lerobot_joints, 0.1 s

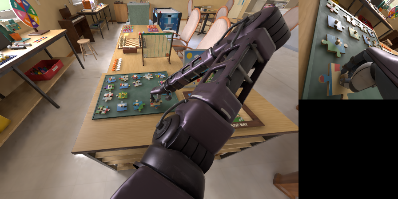R joints 28 124 -79 125 -19 0 112, 261 -441 48, 0 -1 -100, 100 5 0, 5, tips 13 29 104, 20 47 105, 5 45 105, -8 34 52, -18 33 47. Torso joints 591. Base. Head -60 48. Camera 89 -72 510, 34 -58 -74, -87 -50 0
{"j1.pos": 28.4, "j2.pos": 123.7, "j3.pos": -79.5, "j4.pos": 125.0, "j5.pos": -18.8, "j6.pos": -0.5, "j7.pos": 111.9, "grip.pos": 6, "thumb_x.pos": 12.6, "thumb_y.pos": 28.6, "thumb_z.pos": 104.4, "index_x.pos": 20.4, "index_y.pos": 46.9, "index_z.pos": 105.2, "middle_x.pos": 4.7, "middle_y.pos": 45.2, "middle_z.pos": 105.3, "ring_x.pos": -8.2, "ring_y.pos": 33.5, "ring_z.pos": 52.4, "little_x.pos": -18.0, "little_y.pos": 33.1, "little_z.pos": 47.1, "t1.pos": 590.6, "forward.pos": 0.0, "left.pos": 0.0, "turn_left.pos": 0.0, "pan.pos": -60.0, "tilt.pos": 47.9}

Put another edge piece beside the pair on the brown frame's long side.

{"j1.pos": 28.2, "j2.pos": 130.4, "j3.pos": -82.8, "j4.pos": 130.5, "j5.pos": -14.4, "j6.pos": -8.5, "j7.pos": 118.7, "grip.pos": 0, "thumb_x.pos": 13.4, "thumb_y.pos": 33.1, "thumb_z.pos": 103.1, "index_x.pos": 19.7, "index_y.pos": 44.8, "index_z.pos": 104.6, "middle_x.pos": 5.1, "middle_y.pos": 43.9, "middle_z.pos": 104.7, "ring_x.pos": -8.2, "ring_y.pos": 34.1, "ring_z.pos": 51.8, "little_x.pos": -18.0, "little_y.pos": 34.1, "little_z.pos": 46.2, "t1.pos": 590.0, "forward.pos": 0.1, "left.pos": -0.1, "turn_left.pos": 0.0, "pan.pos": -60.0, "tilt.pos": 47.9}
